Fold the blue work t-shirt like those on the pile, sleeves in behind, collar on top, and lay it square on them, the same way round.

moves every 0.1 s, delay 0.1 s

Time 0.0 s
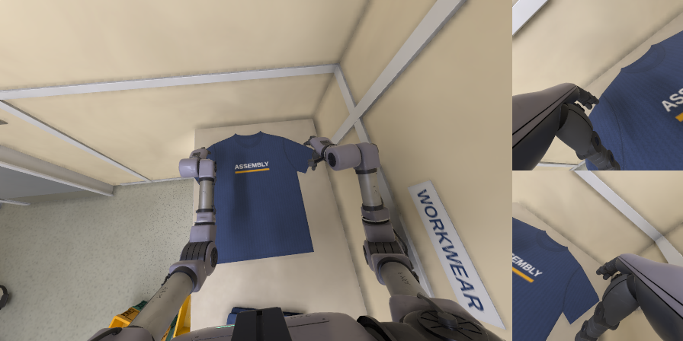C568 R556667333500600500490500600096t515488623i526605624m505606625r484606622l460602603e591642239 L436701340500600500510500401096t515512623i526395624m505394625r484394622l460398603e454646237

hold
B499502497
B497507489
B494514479
B490521469
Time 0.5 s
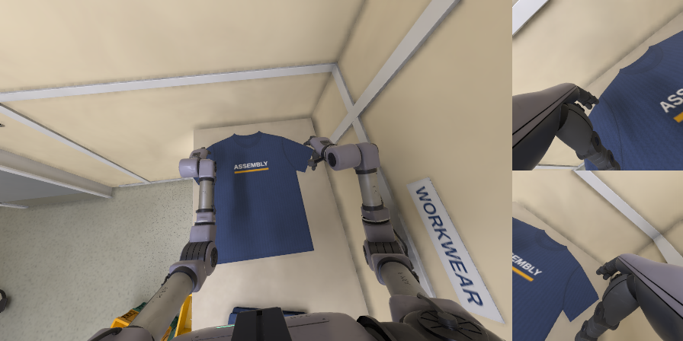C568 R556667333500600500490500600096t515488623i526605624m505606625r484606622l460602603e592642240 L436701340500600500510500401096t515512623i526395624m505394625r484394622l460398603e454646237

B487529458
B485534449
B484540441
B482544435
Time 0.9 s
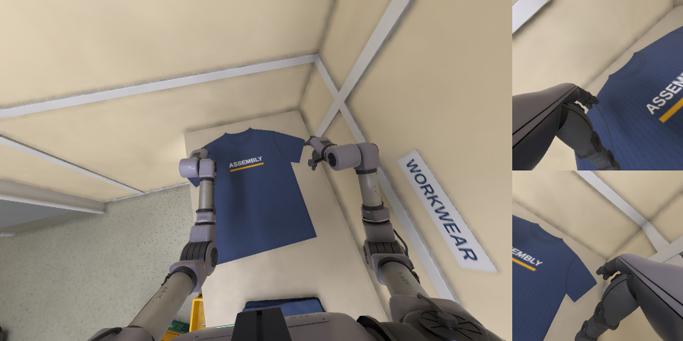C568 R556667333500600500490500600096t515488623i526605624m505606625r484606622l460602603e591642239 L436701340500600500510500401096t515512623i526395624m505394625r484394622l460398603e454646237

B481548430
B480552425
B479553423
B479553422
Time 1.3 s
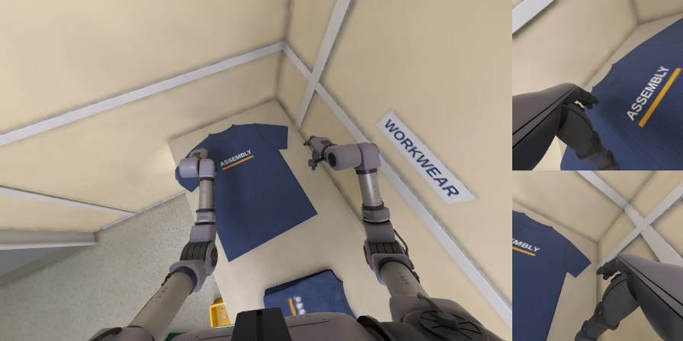C568 R556667333499600500490500600096t515488623i526605624m505606625r484606622l460602603e593642243 L436701340500600500510500401096t515512623i526395624m505394625r484394622l460398603e455646237

B479554420
B480552424
B480550426
B482546433
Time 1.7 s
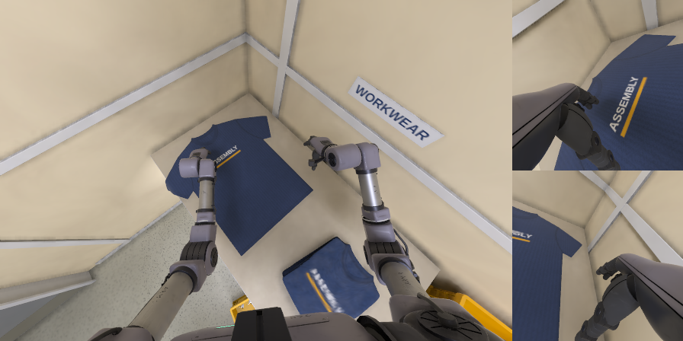C568 R556667333499600500490500600096t515488623i526605624m505606625r484606622l460602603e593642243 L436701340500600500510500401096t515512623i526395624m505394625r484394622l460398603e455646237

B483542438
B485537445
B486532452
B489526461
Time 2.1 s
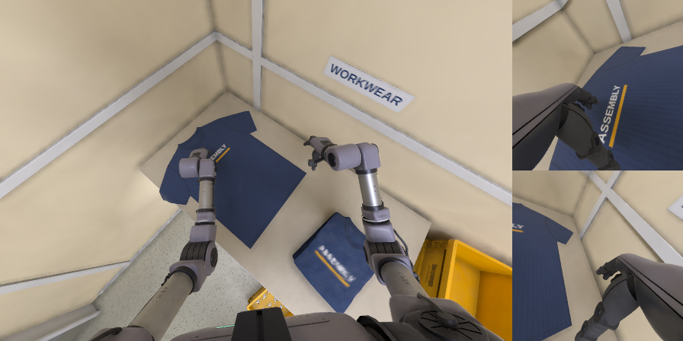C568 R556667333499600500490500600096t515488623i526605624m505606625r484606622l460602603e592642241 L436701340500600500510500401096t515512623i526395624m505394625r484394622l460398603e455646237

B492519472
B494512482
B497505492
hold
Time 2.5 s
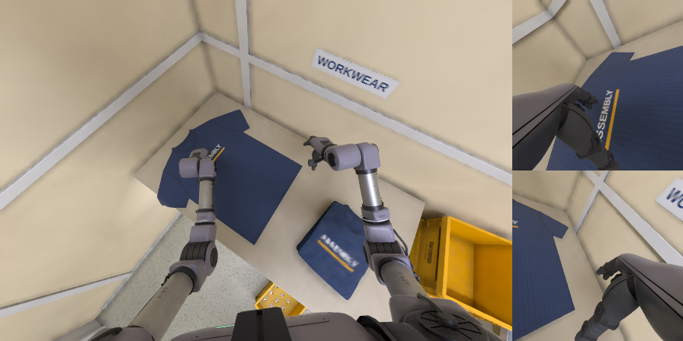C568 R556667333500600500490500600096t515488623i526605624m505606625r484606622l460602603e591642239 L436701339500600500510500401096t515512623i526395624m505394625r484394622l460398603e454646237

hold
hold
hold
hold
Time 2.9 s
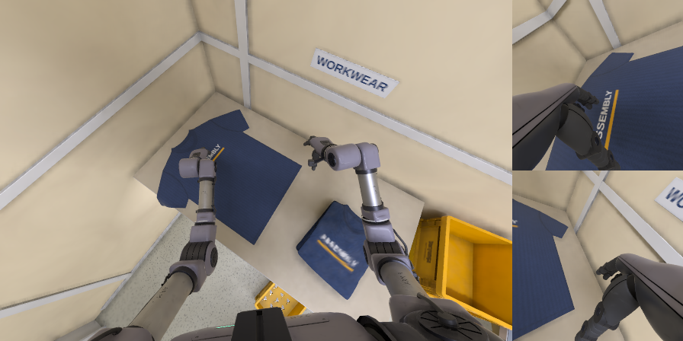C568 R556667333500600500490500600096t515488623i526605624m505606625r484606622l460602603e591642239 L436701340500600500510500401096t515512623i526395624m505394625r484394622l460398603e454646237

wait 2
R499500499500501501500
R497500499499503503500
R495501498499505505500
R493501497499506506500
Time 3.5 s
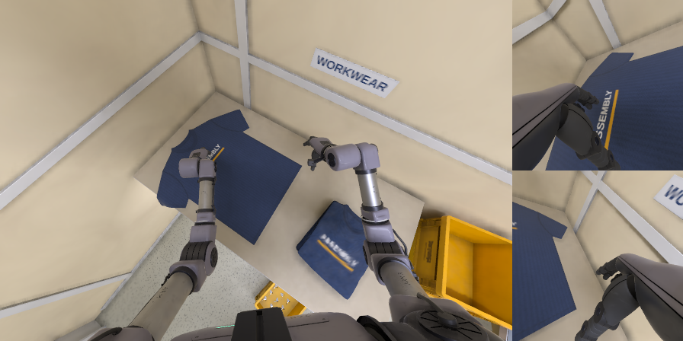C568 R555667333497600499493501600096t515488623i526605624m505606625r484606622l460602603e591643238 L436701340500600500510500401096t515512623i526395624m505394625r484394622l460398603e454646237

R492501496498508507500
R490501496497510508500
R488501495497511510500
R487501494497512512500
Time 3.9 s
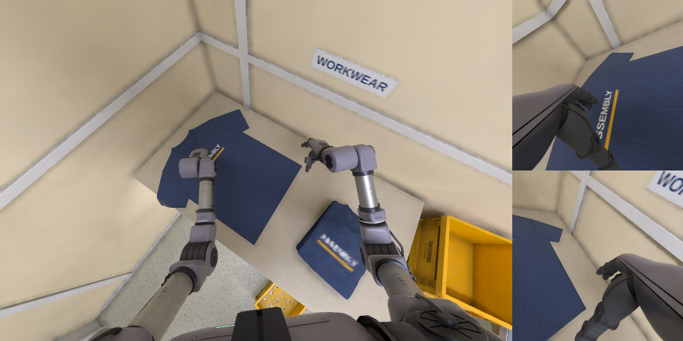C568 R550667331485599497506504600096t515488623i526605624m505606625r484606622l460602603e589644238 L436701340500600500510500401096t515512623i526395624m505394625r484394622l460398603e454646237

R487501494497514513500
R486500494496516513500
R484500493495517515500
R483500493494518516500
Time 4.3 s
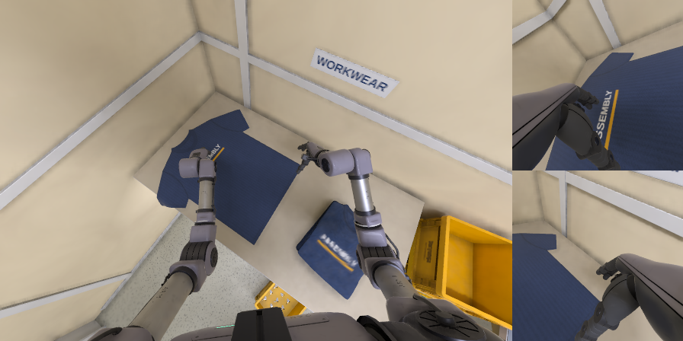C568 R543667328465594498527512595096t515488623i526605624m505606625r484606622l460602603e587645235 L436701340500600500510500401096t515512623i526395624m505394625r484394622l460398603e454646237

R484500493494520517500
R484499493493521517500
R483498492492523518500
R483498492492524519500
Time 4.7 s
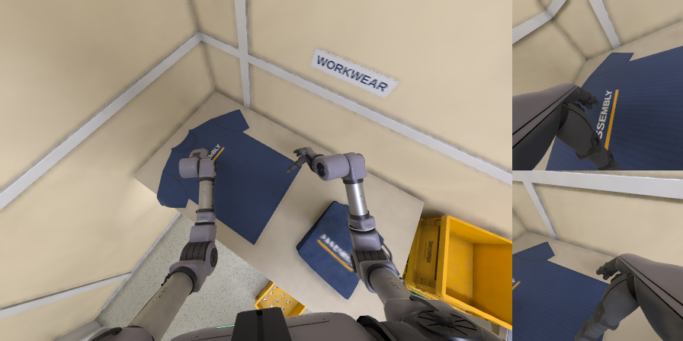C568 R535667325442582504549531581096t515488623i526605624m505606625r484606622l460602603e583648233 L436701340500600500510500401096t515512623i526395624m505394625r484394622l460398603e454646237

R484498492491526520500
R485497492490527520500
R486498492489527520500
R487499491488528520500
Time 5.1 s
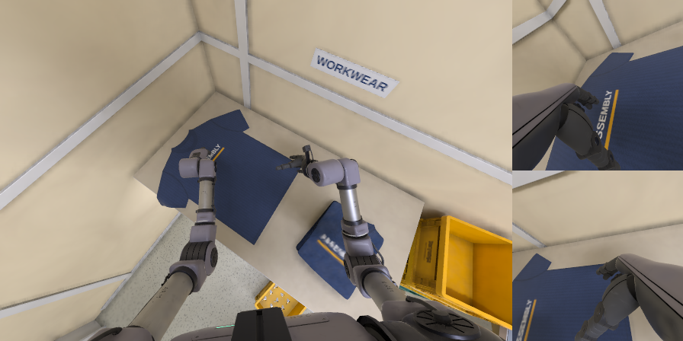C568 R528665322425563521563558552096t515488623i526605624m505606625r484606622l460602603e578650229 L436701340500600500510500401096t515512623i526395624m505394625r484394622l460398603e454646237

R488498491488529520500
R489498491487530520500
R490499490486531520500
R491499489486532521500
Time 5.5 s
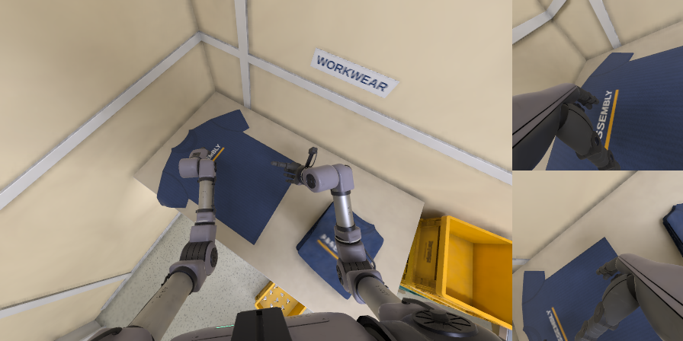C568 R522664319424545546555583510096t515488623i526605624m505606625r484606622l460602603e573652225 L436701340500600500510500401096t515512623i526395624m505394625r484394622l460398603e454646237

R492500488485531520500
R493501487484531519500
R493501486484532518500
R494501484483532518500
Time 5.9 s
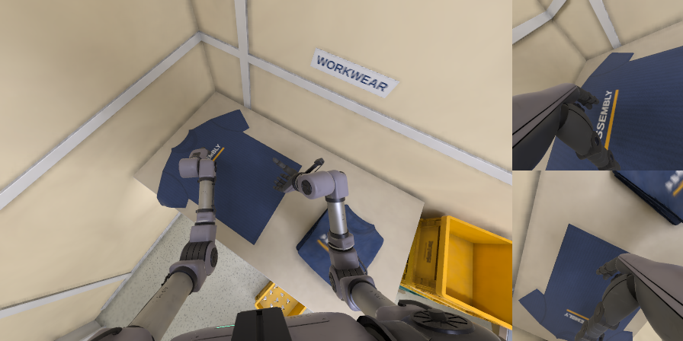C568 R520663315440538570523592470096t515488623i526605624m505606625r484606622l460602603e567653220 L436701340500600500510500401096t515512623i526395624m505394625r484394622l460398603e454646237

R494501483482532518500
R494502483482531517500
R493502482482531517500
R494501481482531516500
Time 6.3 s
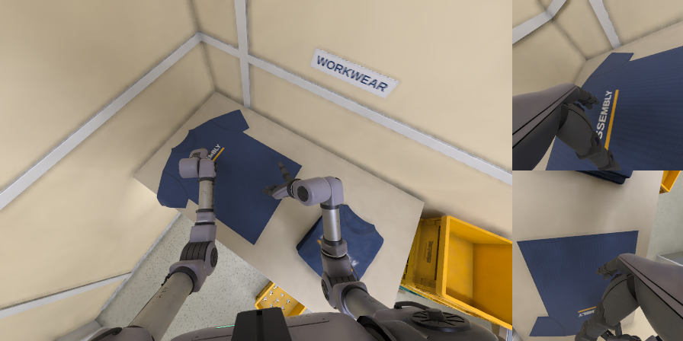C568 R518664308467546582478581446096t515488623i526605624m505606625r484606622l460602603e560654215 L436701340500600500510500401096t515512623i526395624m505394625r484394622l460398603e454646237

R494501480482530515500
R493501480481529515500
R492501480481529514500
R492500480481529513500
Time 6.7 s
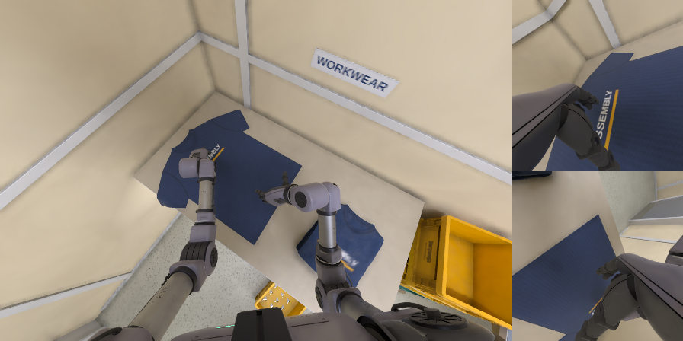C568 R515665298494566575432552448096t515488623i526605624m505606625r484606622l460602603e553654210 L436701340500600500510500401096t515512623i526395624m505394625r484394622l460398603e454646237

R492499479482527513500
R492498480483525512500
R492498481482525511500
R491497483483523510500
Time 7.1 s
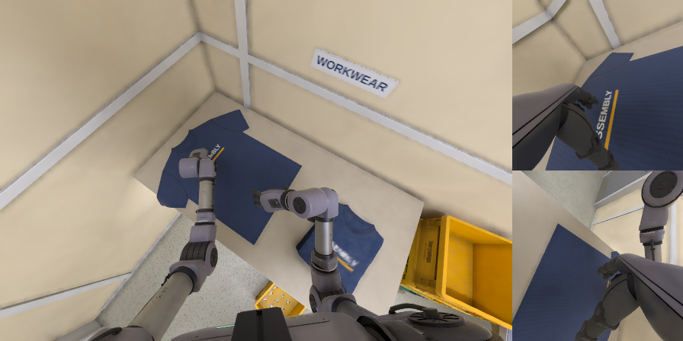C568 R513665289506582557410529467096t515488623i526605624m505606625r484606622l460602603e550654206 L436701340500600500510500401096t515512623i526395624m505394625r484394622l460398603e454646237

R491496484484521509500
R492496484485520508500
R492496485485520508500
R492496487487518507500
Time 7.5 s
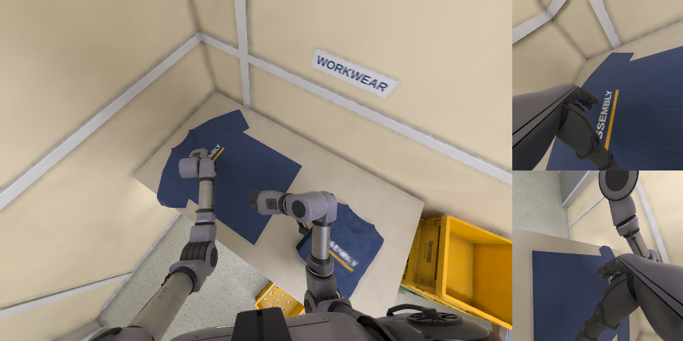C568 R508664280508595530401510497096t515488623i526605624m505606625r484606622l460602603e544653203 L436701340500600500510500401096t515512623i526395624m505394625r484394622l460398603e454646237

R493496489488516506500
R494496490489514506500
R494496491490512505500
R494496492491511504500
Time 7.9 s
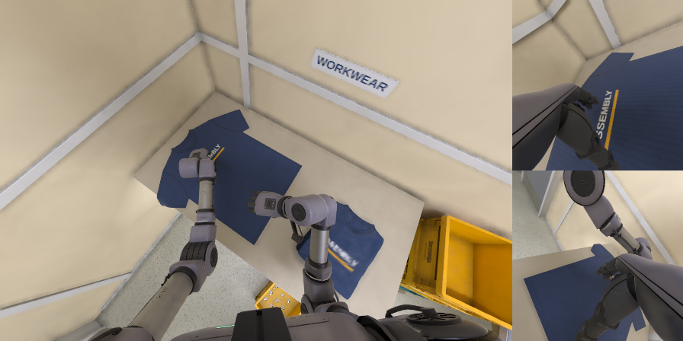C568 R506663275505599514401503517096t515488623i526605624m505606625r484606622l460602603e542652201 L436701340500600500510500401096t515512623i526395624m505394625r484394622l460398603e454646237

R495497494492509504500
R497497495494507503500
R498498496495506502500
R497499497496504501500
